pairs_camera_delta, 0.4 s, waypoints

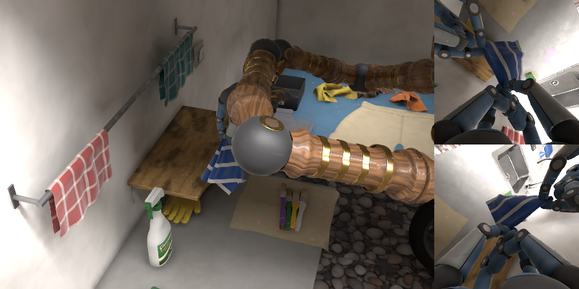R 69 -31 1616, -43 89 -12, -90 -43 8, 0, tips 0 -3 174, -25 0 111, 8 12 180, 18 0 144. L 35 -16 1498, -29 72 63, 90 43 -8, 0, tips 0 5 175, -27 0 110, 5 -14 183, 12 0 139. Base. Camera 2206, -1 -81 -59

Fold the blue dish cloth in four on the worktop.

R: position x=+8 y=+11 z=-5 rotation rx=-6.8 ry=-1.1 rz=-2.2 thumb thumb_x=+0 thumb_y=+2 thumb_z=-1 index index_x=-1 index_y=+0 index_z=+3 middle middle_x=-1 middle_y=-4 middle_z=-2 ring ring_x=+8 ring_y=+0 ring_z=-10 | L: position x=+10 y=+1 z=-4 rotation rx=-5.2 ry=-0.2 rz=-2.0 grip=+1 thumb thumb_x=+0 thumb_y=-3 thumb_z=-3 index index_x=+1 index_y=+0 index_z=+4 middle middle_x=-1 middle_y=+5 middle_z=-3 ring ring_x=+5 ring_y=+0 ring_z=-10 | base forward=+0 left=+0 turn_left=+0.0
